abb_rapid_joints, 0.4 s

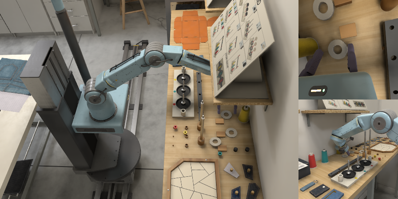R joints -6 51 -10 65 -53 79 -100, 707 -103 29, 1 -59 -81, -100 0 0, 66. Torso joints 404. Base. Camera 535 -960 1169, -13 63 -77, 99 8 -10
MoveAbsJ [-5.9,51.1,-10.2,65.4,-53.3,78.7,-99.6], vmax, fine, tool0;
g_MoveTo 66.0;
Set_torso [404.5];
Set_base [0.0,0.0,0.0];

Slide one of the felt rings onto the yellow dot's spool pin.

MoveAbsJ [-5.7,53.2,-10.0,64.3,-53.1,77.8,-98.5], vmax, fine, tool0;
Set_base [0.0,0.2,0.0];
